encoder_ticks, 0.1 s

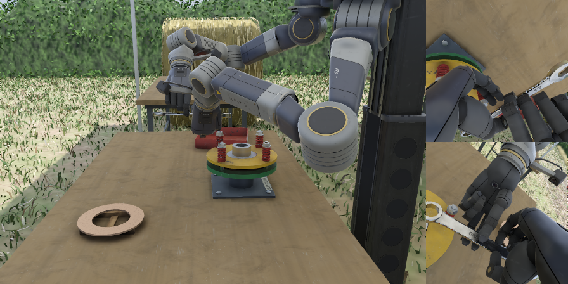R joints 31 70 -76 88 94 -70 -39, 463 -2 207, 1 7 -100, 0 100 7, 4, tips 17 33 106, 19 60 108, 7 44 67, -10 42 59, -21 40 54. L joints 54 53 -85 105 87 -66 133, 427 0 210, 4 -100 -8, -4 -8 100, 23, tips 15 -28 124, 21 -66 126, 4 -66 125, -10 -37 59, -21 -36 56. Torso joints 643. Base. Camera 412 994 424, -2 -96 -28, -100 2 -1
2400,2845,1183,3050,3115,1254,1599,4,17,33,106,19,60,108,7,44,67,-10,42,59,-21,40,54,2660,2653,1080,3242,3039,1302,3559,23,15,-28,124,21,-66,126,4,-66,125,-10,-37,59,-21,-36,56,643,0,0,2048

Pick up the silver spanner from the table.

2400,2845,1184,3051,3116,1254,1599,0,17,35,104,20,55,105,7,44,67,-11,42,59,-21,41,53,2660,2653,1080,3242,3040,1301,3559,8,15,-38,124,21,-59,126,3,-59,126,-10,-37,60,-21,-37,55,643,0,0,2048
